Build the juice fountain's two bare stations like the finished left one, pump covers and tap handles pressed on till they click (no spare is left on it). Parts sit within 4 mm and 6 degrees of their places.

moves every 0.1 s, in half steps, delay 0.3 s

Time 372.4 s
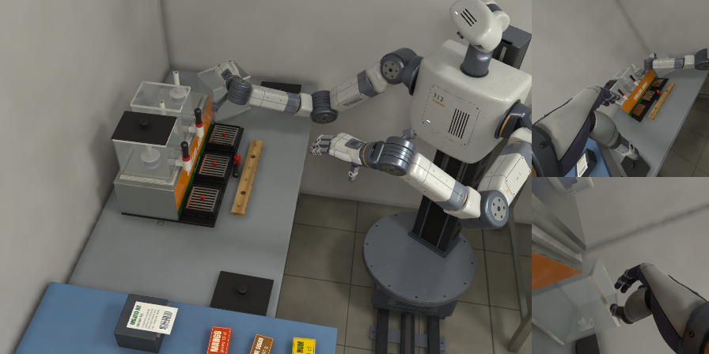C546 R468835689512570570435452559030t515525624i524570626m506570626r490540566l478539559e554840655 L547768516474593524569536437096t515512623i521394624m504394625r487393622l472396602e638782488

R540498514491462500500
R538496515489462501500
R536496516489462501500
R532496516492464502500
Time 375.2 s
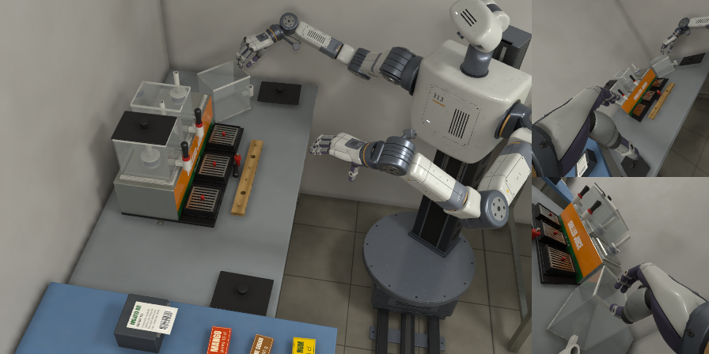C546 R482834710447584488433450444030t515525624i524570626m506570626r490540566l478539559e593826700 L547768516474593524569536437096t515512623i521394624m504394625r487393622l472396602e638782488

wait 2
Re496504495
Re483518484
Re473530471
Re466534465
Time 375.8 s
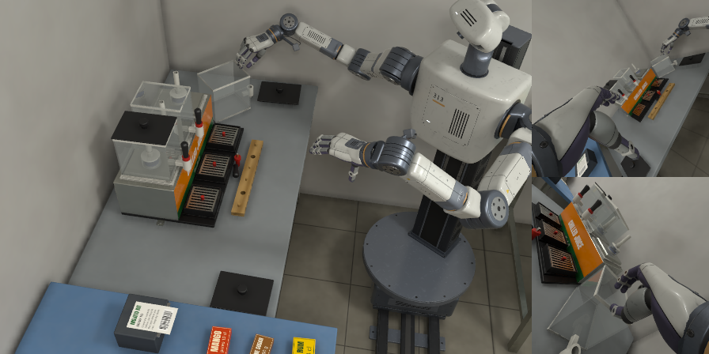C546 R482834710447584488433450445030t515525624i524570626m506570626r490540566l478539559e593826700 L547768516474593524569536437096t515512623i521394624m504394625r487393622l472396602e638782488

Re465532463
R501500502e464526466
R501500502e475516476
hold
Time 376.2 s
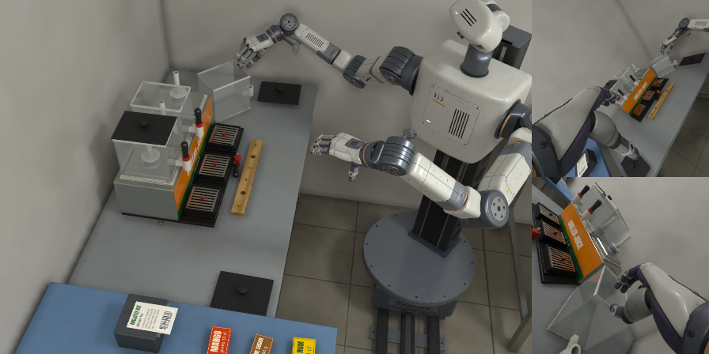C546 R482834710447584488433450445030t515525624i524570626m506570626r490540566l478539559e589831695 L547768516474593524569536437096t515512623i521394624m504394625r487393622l472396602e638782488

hold
hold
R499514503499498498500
R499528507499496498500
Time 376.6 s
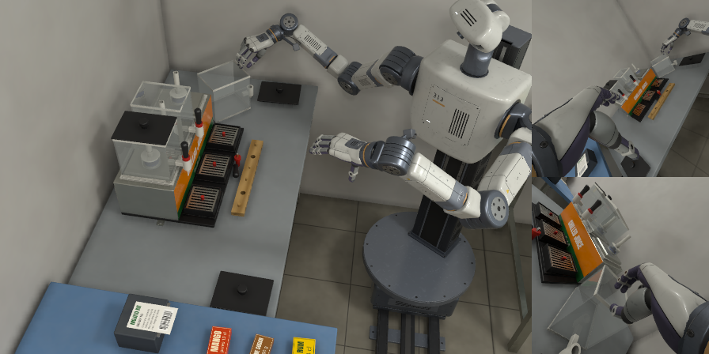C546 R482834710447584488433450445030t515525624i524570626m506570626r490540566l478539559e584835690 L547768516474593524569536437096t515512623i521394624m504394625r487393622l472396602e638782488

R499542507499496498500
R499544503
R500544500
R500540500
R500528500
